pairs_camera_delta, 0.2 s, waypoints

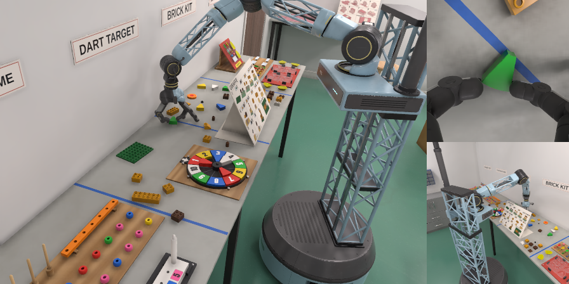R -195 -104 1678, -2 84 54, 93 -18 32, 31, tips 0 -30 158, 30 110 169, 0 24 159, -30 111 168. Base. Camera 826, 6 -85 -53

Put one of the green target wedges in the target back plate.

position x=+0 y=-4 z=-3 grip=-15 thumb thumb_x=+0 thumb_y=+2 thumb_z=-1 index index_x=+0 index_y=-3 index_z=+2 middle middle_x=+0 middle_y=-4 middle_z=-1 ring ring_x=+0 ring_y=-5 ring_z=+3
